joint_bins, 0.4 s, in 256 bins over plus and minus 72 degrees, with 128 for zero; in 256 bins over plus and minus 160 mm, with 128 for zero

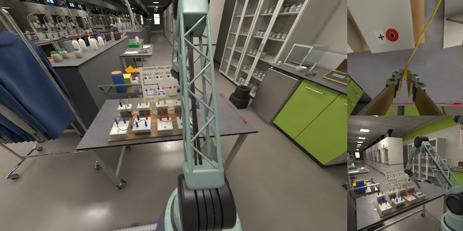R joints 49 39 104 -40 52 -47, 371 -660 71, -46 -24 -85, 45 -89 0, 12. Torso joints 25. Base. Camera 32 141 645, 46 -62 -63, -80 -60 0

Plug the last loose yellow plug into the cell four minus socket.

135 111 138 164 114 88 0 128 128 128 128
